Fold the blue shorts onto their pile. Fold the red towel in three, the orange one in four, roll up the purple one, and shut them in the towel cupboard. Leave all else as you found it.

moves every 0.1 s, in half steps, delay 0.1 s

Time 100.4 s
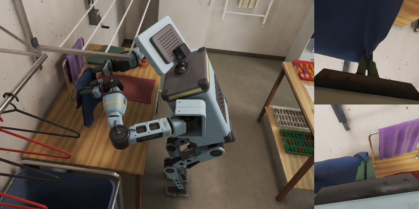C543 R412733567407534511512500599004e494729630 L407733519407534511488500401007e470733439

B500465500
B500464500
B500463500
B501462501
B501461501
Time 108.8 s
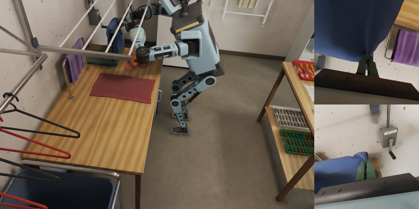C543 R430734746407534510511500599004e511729810 L425733699407534510489500401007e490733619

hold
hold
hold
hold
hold
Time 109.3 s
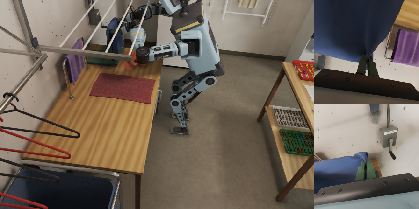C543 R430734746407534510511500599004e511729810 L425733699407534510489500401007e490733619

R500500500
hold
hold
hold
R473500505 L472500502
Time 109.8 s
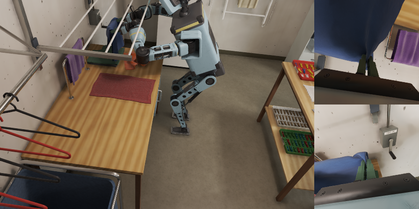C543 R430734746407534510511500599004e511729810 L425733699407534510489500401007e490733619

R446500508 L444500507
R431500510499502502500 L430502509499502502500
R431500510e490496480 L430500507
R434500509500500504500e487492476 L432498508
R436498510 L432498508500500504500
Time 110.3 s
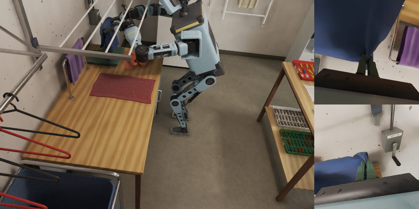C543 R415734748406534511512500599004e509729806 L410733701407534510489500401007e489733624

R433500510 L432500508
R431498510 L432498508
R434498509501502503500 L433498506501502503500
R436498510500502504500 L433500506
R434498509e484488455 L433500506
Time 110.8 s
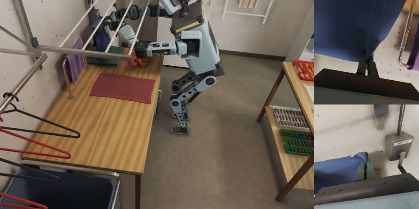C543 R397734750406532511512499599004e505728797 L392733703406532511488500401007e487731634

R435502511e486486454 L435500507498500504500
R445514509 L444514507
R462530506 L461530504
R499528502 L498528499
R534516498 L536518495
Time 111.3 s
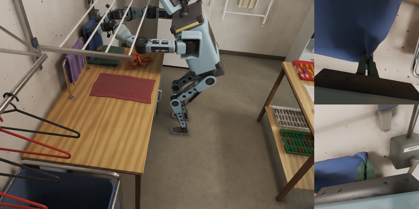C543 R384739752406531511512500599004e502727786 L378738705406531511488500401007e486730647

R553510496 L554510492
R557510496 L557510492
R560516495e516510545 L557516492501500498500
R560518495499502497500 L559520492500500496500
R562520494500502496500 L563520492498500495500
